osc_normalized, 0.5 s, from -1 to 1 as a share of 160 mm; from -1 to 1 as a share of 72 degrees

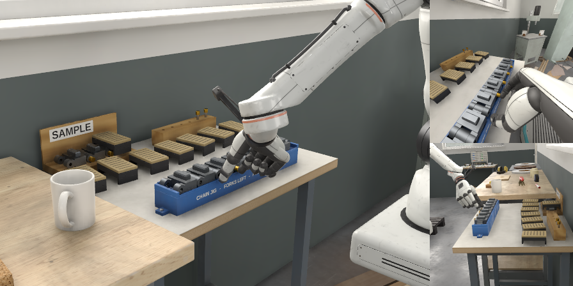R 478 222 64, 55 3 -83, 5 -100 0, 30, tips 22 29 177, 20 101 177, 9 61 105, -14 57 94, -31 56 85. Base. Camera -284 1168 538, 62 -71 -32, -75 -66 2

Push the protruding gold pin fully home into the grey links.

[-0.045, -0.026, -0.017, -0.005, 0.016, -0.035, 0.52, 0.000, 0.000, 0.000, 0.006, 0.006, 0.005, 0.000, 0.000, 0.000, 0.000, 0.000, 0.000, 0.000, 0.000, 0.000, -0.006, 0.001, 0.000]
